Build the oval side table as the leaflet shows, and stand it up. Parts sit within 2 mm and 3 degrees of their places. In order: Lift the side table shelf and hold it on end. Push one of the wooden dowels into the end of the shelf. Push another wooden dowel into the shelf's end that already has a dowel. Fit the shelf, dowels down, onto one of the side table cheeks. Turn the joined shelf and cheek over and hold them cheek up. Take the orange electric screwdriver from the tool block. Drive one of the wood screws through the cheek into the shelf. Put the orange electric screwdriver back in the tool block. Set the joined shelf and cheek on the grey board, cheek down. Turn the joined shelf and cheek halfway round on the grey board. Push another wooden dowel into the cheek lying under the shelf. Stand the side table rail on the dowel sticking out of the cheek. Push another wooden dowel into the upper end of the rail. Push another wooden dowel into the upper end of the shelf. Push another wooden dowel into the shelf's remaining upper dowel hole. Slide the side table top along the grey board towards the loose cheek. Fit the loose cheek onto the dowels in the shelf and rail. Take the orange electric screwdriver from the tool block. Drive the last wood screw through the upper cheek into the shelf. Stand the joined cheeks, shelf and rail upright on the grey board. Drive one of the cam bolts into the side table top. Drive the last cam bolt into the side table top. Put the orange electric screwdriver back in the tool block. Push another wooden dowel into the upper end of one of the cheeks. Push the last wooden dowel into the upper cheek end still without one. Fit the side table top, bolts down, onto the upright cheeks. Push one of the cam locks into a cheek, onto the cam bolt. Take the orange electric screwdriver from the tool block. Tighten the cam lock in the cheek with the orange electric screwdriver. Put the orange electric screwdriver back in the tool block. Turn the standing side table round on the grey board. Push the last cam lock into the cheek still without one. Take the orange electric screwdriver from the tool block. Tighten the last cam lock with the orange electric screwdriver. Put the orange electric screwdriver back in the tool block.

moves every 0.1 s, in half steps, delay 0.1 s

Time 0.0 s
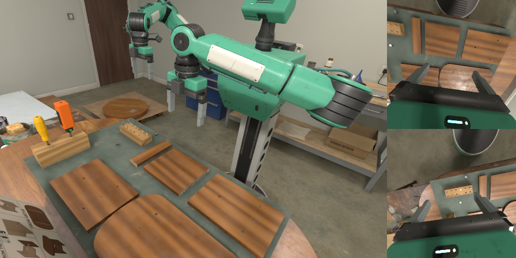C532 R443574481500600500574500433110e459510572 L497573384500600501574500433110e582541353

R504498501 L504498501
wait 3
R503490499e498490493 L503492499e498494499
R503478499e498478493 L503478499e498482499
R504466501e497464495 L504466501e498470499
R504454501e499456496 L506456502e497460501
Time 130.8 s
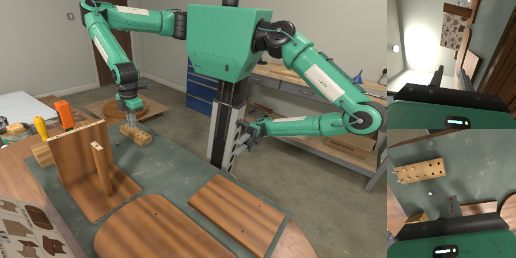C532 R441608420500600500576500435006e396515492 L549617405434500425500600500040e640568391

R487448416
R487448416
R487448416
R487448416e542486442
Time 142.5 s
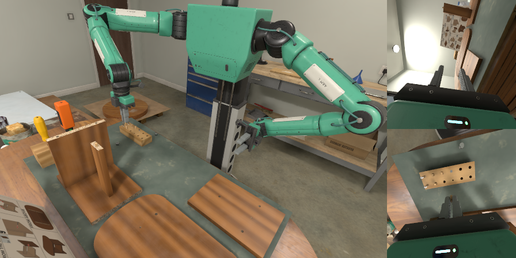C532 R427614443500600500576500435006e387519516 L549617406434500424500600500040e640568391

R490426427
R489428429
R488428427
R488428427e520472452
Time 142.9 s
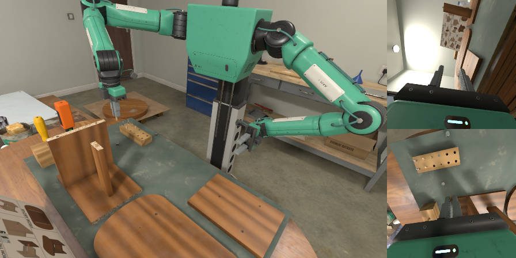C532 R425598426500600500576500435006e390513506 L549617406434500425500600500040e640568391

R488428425e522470450
R488430425e526474445
R489442423e529482442
R488458425e531490441
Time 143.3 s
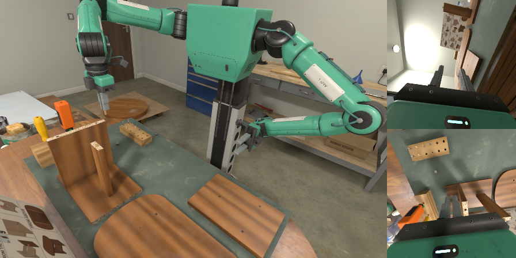C532 R422583409500600500576500435006e396507495 L549617405434500424500600500040e640568391

R491488443
R495512463
R497514484
R496504499498500499500
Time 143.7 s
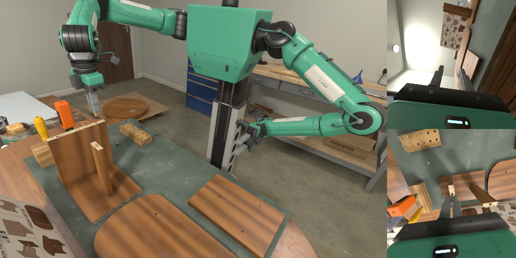C532 R421582397500600501576500435006e400508487 L549617405434500425500600500040e640568391

hold
hold
R503504505
R504508508
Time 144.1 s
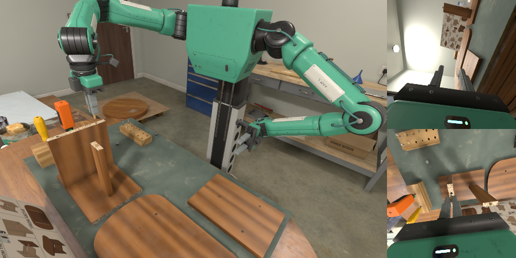C532 R420582397500600500576500435006e400508487 L549617406434500425500600500040e640568391

R502514507
R499518504
R497518501
R497514501
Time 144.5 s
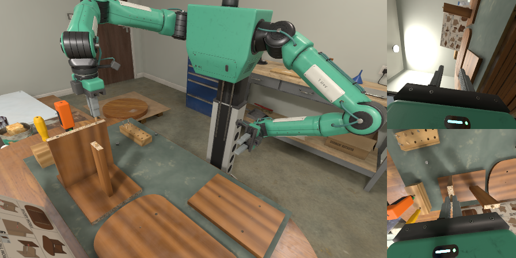C532 R421586398500600500576500435006e400510487 L549617406434500425500600500040e640568391

R497512501
R499512502
R499510502
hold
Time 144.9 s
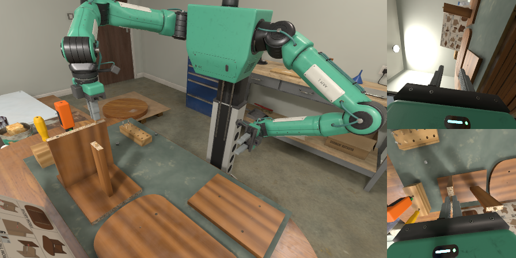C532 R421588398500600500576500435006e400512487 L549617406434500425500600500040e640568391

hold
hold
hold
R499500502500498500510
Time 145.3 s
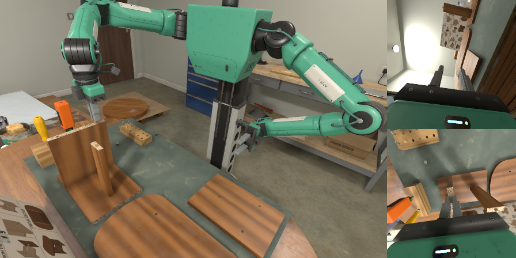C532 R421589398500600500576500435006e400512486 L549617405434500425500600500040e640568391

R501500503500498500508
hold
R501498504
R501494504
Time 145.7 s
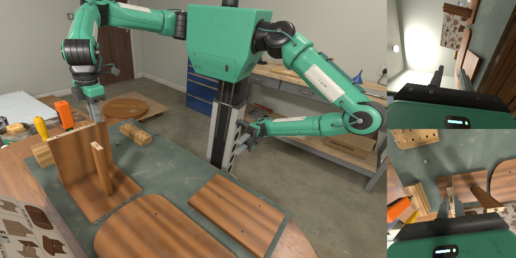C532 R421589397500600500576500435014e400512486 L549617405434500425500600500040e640568391

R499484502
R499476502
R499472502
R501474504
